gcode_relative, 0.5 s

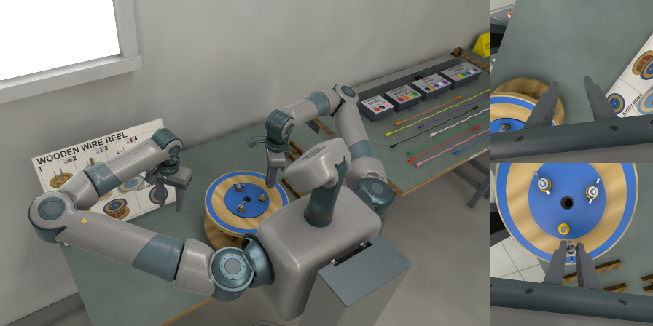R 385 -124 1065, 0 0 -100, 88 -47 0, 18. L 453 216 1068, 0 0 -100, 78 63 0, 48. Base. Camera -363 559 2115, 57 -43 -69, -54 -84 8

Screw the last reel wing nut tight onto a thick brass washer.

T1 G91 G1 X-3.4 Y14.4 Z-17.1 A-0.1 B0.1 C2.9 S7.6
T2 G91 G1 X-0.1 Y0.3 Z0.0
